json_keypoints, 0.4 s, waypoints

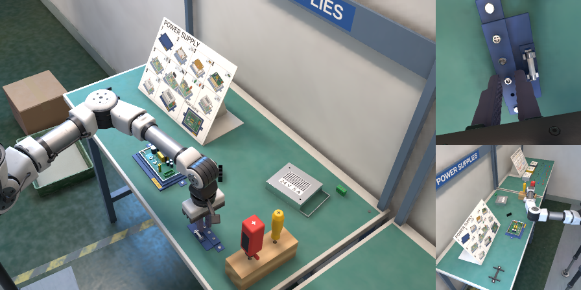R 716 -190 24, 0 0 -100, -99 -10 0, 17. Base. Camera 374 -879 1094, 35 62 -70, 87 -49 0
{"arm": {"points": [716.5, -190.4, 143.9, 734.7, -188.6, 23.9, 698.1, -192.3, 23.9]}, "base": [0.0, 0.0, 0.000]}

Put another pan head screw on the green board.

{"arm": {"points": [716.2, -189.8, 144.2, 726.5, -189.1, 24.2, 706.7, -191.4, 24.1]}, "base": [0.1, -0.1, 0.000]}
